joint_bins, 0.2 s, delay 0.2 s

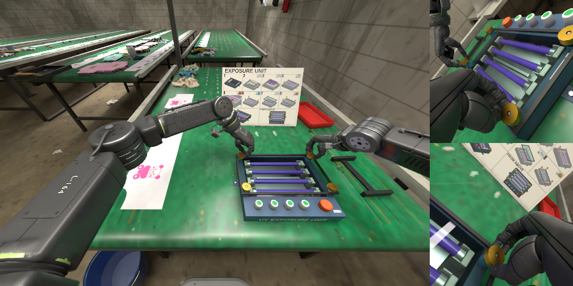R joints 116 79 -120 111 70 -53 39, 516 -376 73, 0 0 -100, 100 1 0, 17, tips 8 24 104, 20 54 106, 5 53 104, -9 36 47, -18 35 43. L joints 88 7 -87 66 116 -66 -54, 520 -109 73, 0 -1 -100, 28 96 -1, 0, tips 3 -45 98, 20 -52 105, 4 -48 105, -9 -36 47, -18 -35 42. Torso joints 598. Base. Head 0 42. Camera 138 -5 475, 74 0 -67, 0 -100 0

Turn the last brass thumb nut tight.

128 128 128 128 128 128 128 4 126 126 130 128 128 128 128 129 129 128 128 128 128 128 128 128 128 128 128 128 128 128 0 128 128 128 128 128 129 128 128 128 128 128 128 128 128 128 128 128 128 128 128 128
